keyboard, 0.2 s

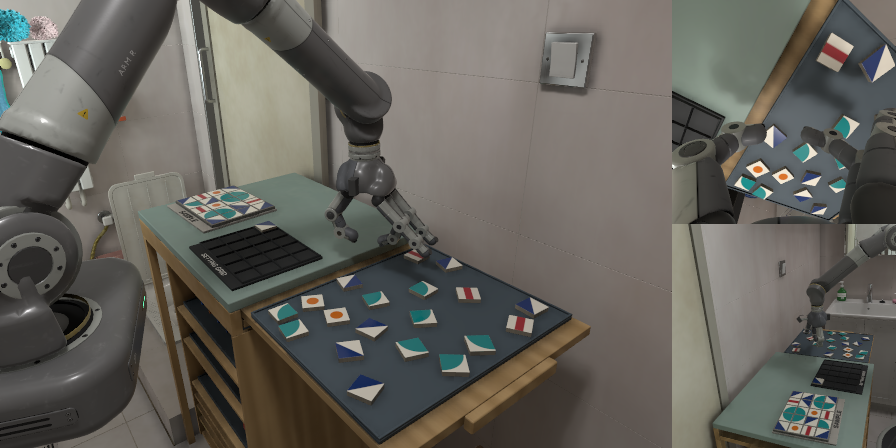R 49 436 884, 3 100 -1, 90 -3 -43, 42, tips 0 -34 158, 30 122 160, 0 31 160, -30 126 156. Base. Camera 1341, -1 41 91, 100 3 0

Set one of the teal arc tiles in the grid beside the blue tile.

> d30 s23 e8 x1
